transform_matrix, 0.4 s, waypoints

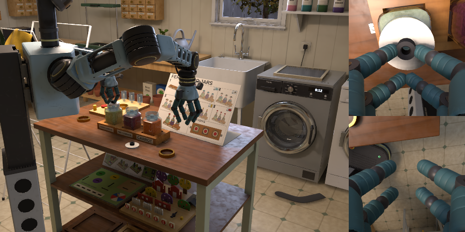R 475 -252 230, 0 0 -100, 39 -92 0, 22, tips 19 -19 131, 19 19 131, -19 19 131, -19 -19 131. L 351 329 154, 1 1 -100, 38 -92 -1, 15, tips 18 14 130, 19 -17 131, -19 -7 127, -19 5 127. Base. Camera -111 -1317 678, 42 84 -34, 89 -45 1
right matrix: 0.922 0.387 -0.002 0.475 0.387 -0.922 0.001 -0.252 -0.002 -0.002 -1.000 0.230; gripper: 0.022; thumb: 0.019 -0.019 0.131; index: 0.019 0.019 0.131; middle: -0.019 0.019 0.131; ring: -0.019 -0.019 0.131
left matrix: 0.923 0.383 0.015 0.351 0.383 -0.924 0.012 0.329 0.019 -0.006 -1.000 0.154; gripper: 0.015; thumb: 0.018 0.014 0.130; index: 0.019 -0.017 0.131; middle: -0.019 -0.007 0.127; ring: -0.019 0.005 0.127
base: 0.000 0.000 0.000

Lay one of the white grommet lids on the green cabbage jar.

right matrix: 0.922 0.387 -0.002 0.475 0.387 -0.922 0.000 -0.252 -0.002 0.000 -1.000 0.230; thumb: 0.019 -0.020 0.131
left matrix: 0.923 0.384 0.007 0.351 0.384 -0.923 0.016 0.330 0.013 -0.012 -1.000 0.148; gripper: 0.000; thumb: 0.018 0.005 0.127; index: 0.019 0.001 0.124; middle: -0.019 -0.002 0.125; ring: -0.019 0.002 0.125
